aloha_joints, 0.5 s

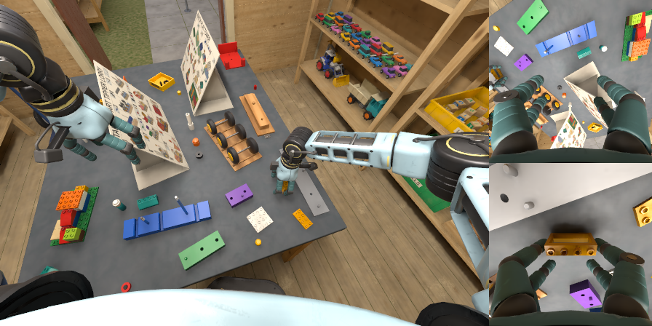R joints 76 26 -111 82 -97 58 55, 475 -93 831, 0 9 -100, -100 -9 -1, 60, tips 19 -38 131, 19 39 131, -19 34 131, -19 -32 131. L joints 52 78 -32 133 -86 107 141, 361 291 1132, 11 0 -99, 2 100 0, 76, tips 19 46 131, 19 -46 132, -19 -46 131, -19 46 131. Torso joints 779. Base. Head 4 56. Camera 125 6 1466, 56 4 -83, 7 -100 0
[0.914, 1.353, -0.553, 2.326, -1.500, 1.864, 2.456, 0.68, 0.019, 0.046, 0.131, 0.019, -0.046, 0.132, -0.019, -0.046, 0.131, -0.019, 0.046, 0.131, 1.334, 0.457, -1.930, 1.438, -1.691, 1.013, 0.952, 0.54, 0.019, -0.038, 0.131, 0.019, 0.039, 0.131, -0.019, 0.034, 0.131, -0.019, -0.032, 0.131, 0.779, 0.000, 0.000, 0.000, 0.072, 0.978]

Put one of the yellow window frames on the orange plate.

[0.915, 1.353, -0.552, 2.326, -1.498, 1.865, 2.457, 0.69, 0.019, 0.046, 0.131, 0.019, -0.046, 0.131, -0.019, -0.046, 0.131, -0.019, 0.047, 0.131, 1.514, 0.717, -1.926, 1.768, -1.633, 1.132, 0.755, 0.39, 0.019, -0.024, 0.129, 0.020, 0.017, 0.128, -0.019, 0.018, 0.128, -0.019, -0.017, 0.128, 0.778, 0.000, 0.000, 0.000, 0.072, 0.978]
